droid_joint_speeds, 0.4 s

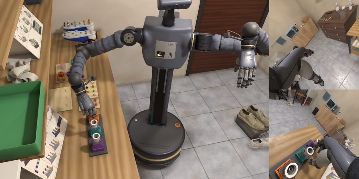R joints 16 67 -12 100 88 -65 -33, 499 -382 163, 3 2 -100, 72 69 3, 20, tips 15 22 125, 15 71 125, 7 44 74, -10 40 66, -21 39 59. L joints 114 79 -69 118 91 -98 39, 420 354 471, 0 0 -100, -100 0 0, 96, tips 15 12 123, 21 -106 124, 4 -106 125, -13 -107 122, -28 -104 102. Torso joints 740. Base. Camera 1352 -9 1184, -73 -10 -68, -15 99 1

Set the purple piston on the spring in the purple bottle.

[-0.06, 0.06, 0.10, -0.02, 0.14, -0.02, 0.02, 0.83, 0.001, 0.013, -0.001, 0.002, -0.006, -0.001, 0.000, 0.000, 0.000, 0.000, 0.000, 0.000, 0.000, 0.000, 0.000, 0.00, 0.00, 0.00, 0.01, 0.00, 0.00, 0.00, 0.00, 0.000, 0.000, 0.000, 0.000, 0.000, 0.000, 0.000, 0.000, 0.000, 0.000, 0.000, 0.000, 0.000, 0.000, 0.000, 0.000, 0.000, 0.000, 0.000]
